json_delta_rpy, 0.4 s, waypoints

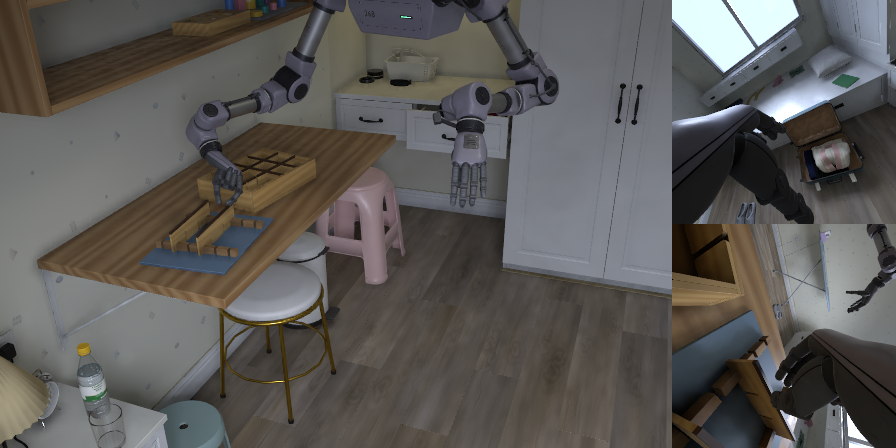R 486 -282 974, 55 24 -80, -46 89 -6, 15, tips 15 32 124, 22 62 125, 5 61 125, -11 40 66, -27 37 59. L 306 368 1100, 7 -2 -100, -86 -51 -5, 96, tips 15 12 123, 26 -105 124, 5 -106 125, -16 -106 122, -40 -102 103. Base. Camera 1597 1147 1757, -66 -60 -44, -66 75 -4

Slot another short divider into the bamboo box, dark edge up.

{"right": {"position": {"x": -1.1, "y": -1.6, "z": -36.5}, "rotation": {"roll": -0.1, "pitch": 0.3, "yaw": 0.0}, "grip": 0.16, "thumb": {"thumb_x": 0.0, "thumb_y": 0.1, "thumb_z": 0.0}, "index": {"index_x": -0.1, "index_y": 0.0, "index_z": 0.0}, "middle": {"middle_x": 0.0, "middle_y": 1.0, "middle_z": -0.1}, "ring": {"ring_x": -0.1, "ring_y": 0.0, "ring_z": -0.7}, "little": {"little_x": 0.0, "little_y": 0.0, "little_z": 0.1}}, "left": {"position": {"x": -0.3, "y": -0.2, "z": -0.1}}}
